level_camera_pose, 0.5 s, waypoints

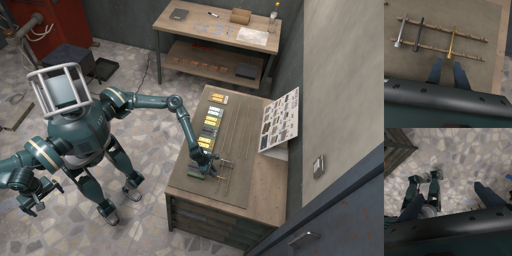R -527 967 348, 0 100 0, -60 0 -80, 110. L 193 1263 642, 54 83 -15, -28 1 -96, 26. Base. Camera 1317, 4 79 61, 100 -5 0
R368742337500600500440500420110 L548816411554583485472501404026 B500500500

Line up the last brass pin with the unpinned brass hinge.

L552822409555582484471501404026
